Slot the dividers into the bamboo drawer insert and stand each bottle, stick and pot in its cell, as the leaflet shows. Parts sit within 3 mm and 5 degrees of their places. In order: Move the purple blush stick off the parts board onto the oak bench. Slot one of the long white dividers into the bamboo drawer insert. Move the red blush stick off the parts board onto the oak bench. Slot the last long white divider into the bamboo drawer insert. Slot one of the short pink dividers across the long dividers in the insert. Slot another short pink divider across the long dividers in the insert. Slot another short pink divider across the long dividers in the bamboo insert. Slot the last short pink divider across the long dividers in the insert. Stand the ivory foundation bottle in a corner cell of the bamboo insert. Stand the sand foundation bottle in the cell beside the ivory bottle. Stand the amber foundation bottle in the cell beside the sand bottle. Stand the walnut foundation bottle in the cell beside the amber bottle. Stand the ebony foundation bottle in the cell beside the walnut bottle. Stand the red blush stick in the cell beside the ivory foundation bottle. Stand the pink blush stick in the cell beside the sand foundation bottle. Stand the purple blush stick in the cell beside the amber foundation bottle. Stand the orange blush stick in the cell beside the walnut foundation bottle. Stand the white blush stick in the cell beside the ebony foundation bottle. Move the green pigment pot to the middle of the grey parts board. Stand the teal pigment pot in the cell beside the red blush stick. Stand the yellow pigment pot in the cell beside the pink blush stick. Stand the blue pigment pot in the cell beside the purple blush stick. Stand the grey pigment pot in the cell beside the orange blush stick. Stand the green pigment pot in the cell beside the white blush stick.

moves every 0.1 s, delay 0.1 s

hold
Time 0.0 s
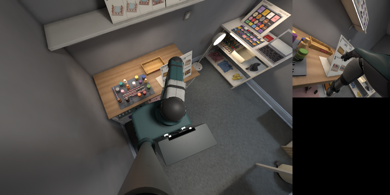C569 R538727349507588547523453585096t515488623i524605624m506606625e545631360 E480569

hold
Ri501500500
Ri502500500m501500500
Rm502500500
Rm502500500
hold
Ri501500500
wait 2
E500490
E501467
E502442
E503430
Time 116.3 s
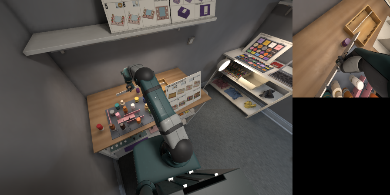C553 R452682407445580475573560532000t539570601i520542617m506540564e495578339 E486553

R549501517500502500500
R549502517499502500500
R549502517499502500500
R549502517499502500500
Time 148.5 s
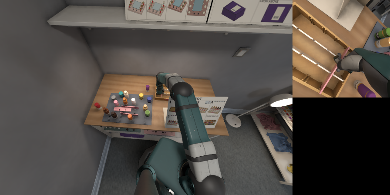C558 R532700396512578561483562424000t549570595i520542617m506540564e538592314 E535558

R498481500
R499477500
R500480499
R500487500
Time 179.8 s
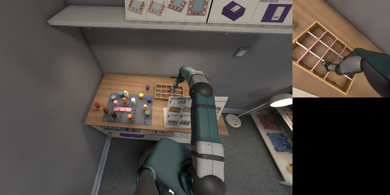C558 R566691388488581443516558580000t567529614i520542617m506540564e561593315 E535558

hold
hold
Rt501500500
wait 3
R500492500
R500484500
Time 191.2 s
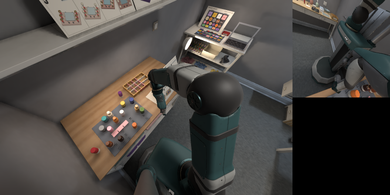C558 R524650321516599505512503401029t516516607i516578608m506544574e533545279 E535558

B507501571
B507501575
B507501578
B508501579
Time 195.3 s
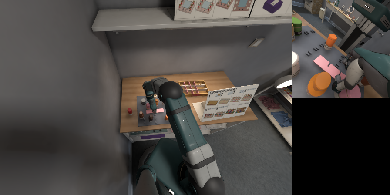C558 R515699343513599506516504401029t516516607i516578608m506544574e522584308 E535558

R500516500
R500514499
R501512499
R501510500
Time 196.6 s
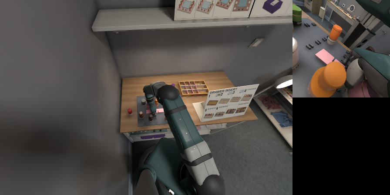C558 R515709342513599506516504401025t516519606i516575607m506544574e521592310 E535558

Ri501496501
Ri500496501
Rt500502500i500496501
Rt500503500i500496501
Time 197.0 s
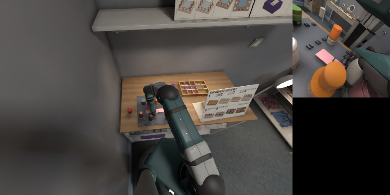C558 R515709342513599506516504401020t517522606i517571607m506544574e521592310 E535558

Rt500500499i500500501
Rt500502499i500498500m500500497
R500501500
R500498500t500504500i500497500m500500497
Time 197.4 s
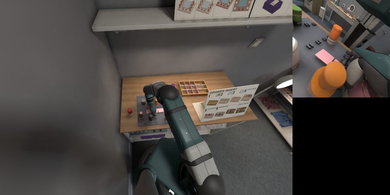C558 R515709342513599506516504401019t517523606i517570607m506544573e521592310 E535558

R500495500m501500497
R500493500t500504499i500496499m501500497
R500491500i501496499m500500497
R500489500
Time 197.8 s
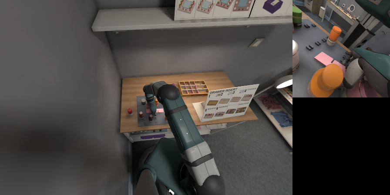C558 R515707342513599506516504401018t517523607i517570608m507544569e522591310 E535558

R500489500t500503499m500500497
R500490500t500502499i500497499m500500499
R500493500
Rm500500501
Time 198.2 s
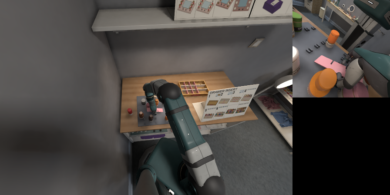C558 R515703343513599506516504401018t517523607i517570608m506544566e522587308 E535558

hold
hold
R500504499
R500508499
R500510500
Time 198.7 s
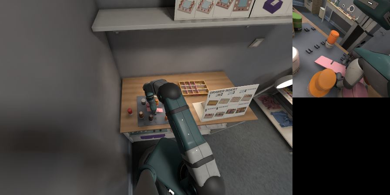C558 R515703342513599506516504401018t517523607i517570608m506544567e522587309 E535558

R500510500
R501508500
R501506500
R500505500
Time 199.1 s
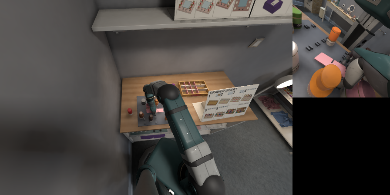C558 R515707342513599506516504401018t517523607i517570608m506544567e522590309 E535558

R500505500
hold
hold
Rm500500501
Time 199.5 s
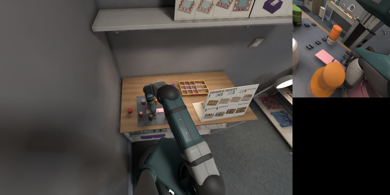C558 R515709342513599506516504401018t517523607i517570608m506544568e521592310 E535558

Rt500501500i500499500m500500501
Rt500499500i500501500m500500499
Rt500496500i500503500m500500499
Rt499494501i499506500
Rt499494501i499508500m500500503
Rt499496500i499508500m500500505
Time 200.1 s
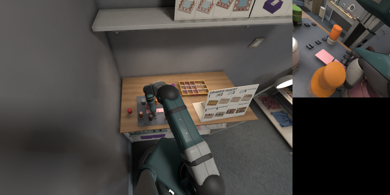C558 R515709342513599506516504401025t516519607i517573607m506544567e521592310 E535558

Ri499506500m500500506
Ri499504500
hold
R500500500m500500501
R500495500i500501501
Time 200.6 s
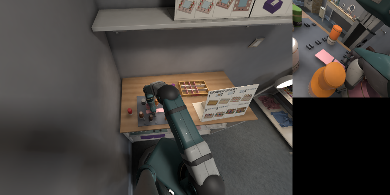C558 R515709342513599506516504401030t516516607i516580607m506544573e521592310 E535558

R500488500i500500501
R500479500i500498500
R500473500i500497500
R500467500
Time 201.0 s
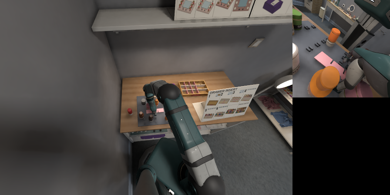C558 R515704342513599506516504401031t516516607i516580608m506543574e522588309 E535558

R500463500
R500462499
R500463499
R500470500
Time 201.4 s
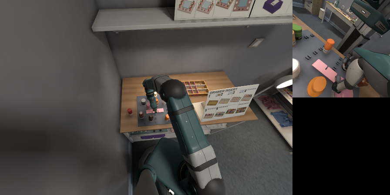C558 R515689342513599507516505401029t516516607i516578608m506543574e523577304 E535558

R500478500
R501487500
R500494501
R500498500
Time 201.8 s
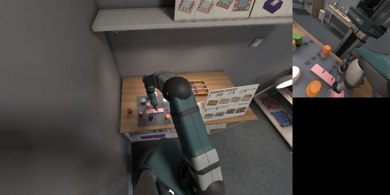C558 R515678342513599507516504401029t516516607i516578608m506543574e525570301 E535558

hold
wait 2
Rt500500501i500501502m500500501
Rt502496508i501507510m499501512
Rt503487515i502517516m498510532
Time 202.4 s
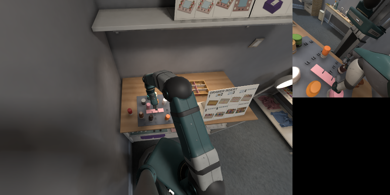C558 R515678342513599506516504401030t516516607i516578608m506543574e525570301 E535558

Rt499478514i505523513m499539546
Rt498478508i507518506m501559537
Rt499486502m502544518
Rt499495500i503502500m502525502
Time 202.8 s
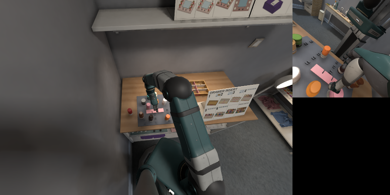C558 R515678342513599506516504401081t516495624i520604625m505578623e525570301 E535558

Rt499498499m501511499
hold
Rm500504500
Rt500499500
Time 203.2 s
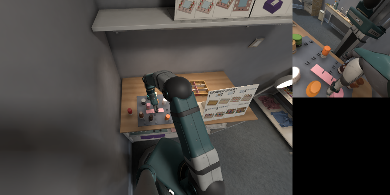C558 R515678342513599506516504401096t515489623i523605624m507605625e525570301 E535558

R502500500t500515502i500488501m500490500
R508501501499501500500t500517502i500486501m500488500
R512501501499502501500i500488500m500488500
R514501501499502501500t500509500i501490500m500488500
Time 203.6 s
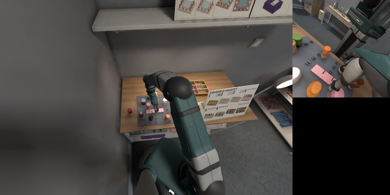C558 R517678343513599506516504401081t515500625i523595626m507598625e525570302 E535558

R514501501499502501500t500509499i501488500m500488500
R513501501499502501500t500510500i500489500m500488500
R513501502499502501500t500505500i500498500m500497500
R513501501t500501500i500498500m500498500
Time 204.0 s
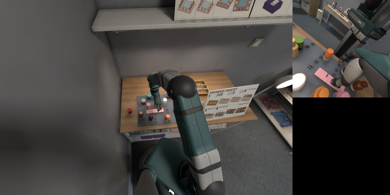C558 R523679343512599504513502401055t515512624i524581626m507583625e529570303 E535558

R513502501499502501500t500504499i500496499m500496499
R512501501t501517497i499489499m500490498
R510501501500501501500t500503500i500498500m500498500
Rt500496501i500503501m500501501
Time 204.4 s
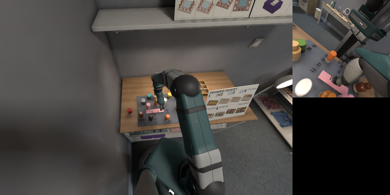C558 R528679344510599502510501401042t515519624i524576625m506577624e533571304 E535558

R501500500
Rt500496500i500502500
hold
R500503499
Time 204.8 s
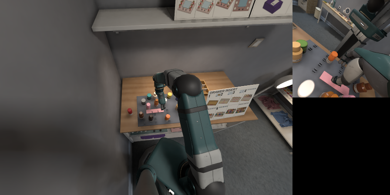C558 R530679344510600502510501400047t515516625i524578626m507578625e534570304 E535558

R500510499
R500516500
R500519501
R500521500
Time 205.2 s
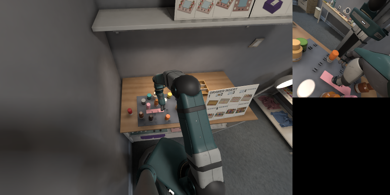C558 R530682344510600502510501400047t515515624i524578625m507578625e533573305 E535558

R500521500500500500500
R500520500
R501516500
R501511500
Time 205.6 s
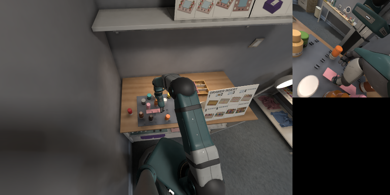C558 R529692344510599502510501400047t515515624i524578625m507578625e533579308 E535558

R500507500
R500503500
hold
hold
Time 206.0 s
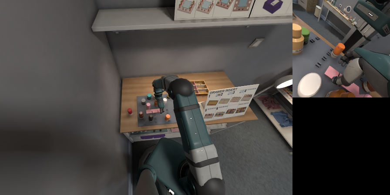C558 R530696344510600502510501400047t515515624i524578625m507578625e532581309 E535558

R500506500
R499512500
R499515500
R499514500
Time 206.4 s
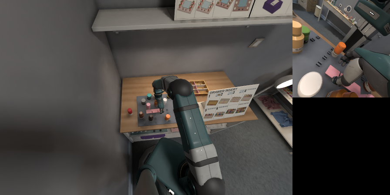C558 R529699344510600502510501400047t515515624i524578625m507578625e532583310 E535558

R500512500
R500510500
R500509500
R500508500
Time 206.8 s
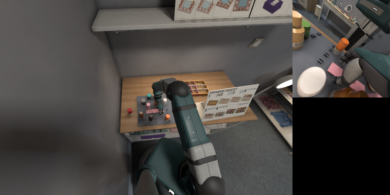C558 R529704344510599502510501400047t515515624i524578625m507578625e532587312 E535558

R500504500
hold
hold
Rt500505500i500495500m500495500
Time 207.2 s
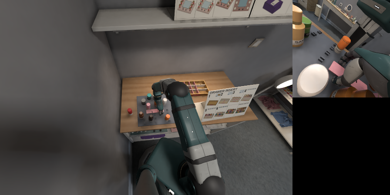C558 R529706344510599502510501400047t515515624i524578625m507578625e532589312 E535558

hold
Rt500505500i500495500m500495500
Rt500504500i500495500m500495500
Rt500504500i500495500m500495500
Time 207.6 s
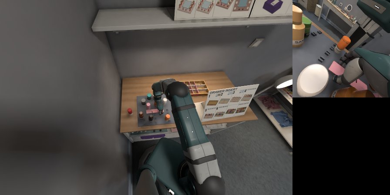C558 R529706344510599502510501400037t515520624i524573625m506573625e532589312 E535558

Ri500495500m500495500
Rt500499500i500499500m500499500
Rt500505499i500498499m500498499
Rt501511498i499496499m500496498
Rt501514497i499495499m500494498
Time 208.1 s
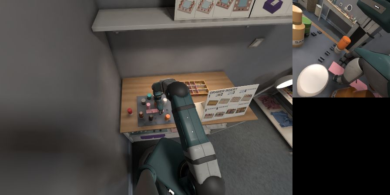C558 R529706344510599502510501400033t515521624i524569625m507570626e532589312 E535558

R500498500
R500495500t501513497i500493498m499493498
R500491500
R500488499
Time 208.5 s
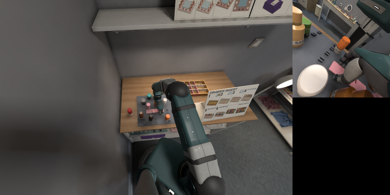C558 R529705344510599502510501400031t516523624i524569625m507569625e532588312 E535558

R500487499
R500488500
R500490500
R501494500
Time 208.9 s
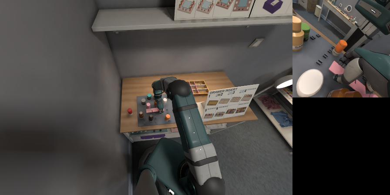C558 R529700344510599502510501400031t516523624i524569625m506569625e532584310 E535558

R501496500
hold
hold
hold
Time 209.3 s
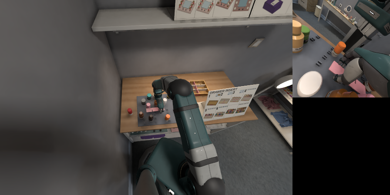C558 R529698344510599502510501400031t516523624i524569625m506569625e532583310 E535558

R500493498
R500483496
R500468496
R501456499500501500500
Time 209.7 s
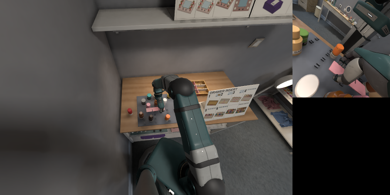C558 R529693343510599502510501400031t516523624i524569625m506569625e532580309 E535558

R501449502502504498500
R502450503505509495500
R502465506509515492500
R503483509513521489500
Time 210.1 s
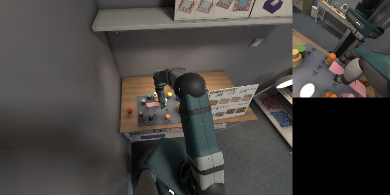C558 R530672344516599507501507400031t516523624i524569625m506569625e534566301 E535558

R503495511514525489500
R503499511514526490500
R503500511513526491500
R503501511513526492500
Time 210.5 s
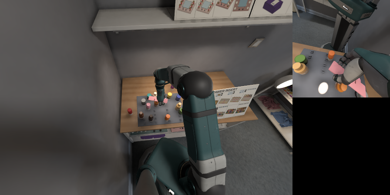C558 R532669349536592518468530410031t516523624i524569625m506569625e535561298 E535558

R504501511513526493500
R504500511513527495500
R505500512513528495500
R505501512512528496500
